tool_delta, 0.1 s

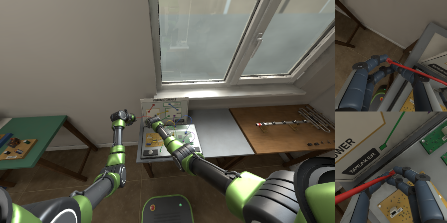R -113 849 576, 20 93 30, 88 -3 -48, 0, tips 0 -9 144, 12 13 146, -12 -4 141. L -318 773 563, -28 91 31, 86 9 50, 0, tips 0 7 142, 12 -14 148, -12 4 141. Base. Camera 1668, 0 74 67, 100 0 0

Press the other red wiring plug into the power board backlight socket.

R496503510499499500500t500522488i500467481m500490493 L500501501t500476485i500529486m500511493 B500500500
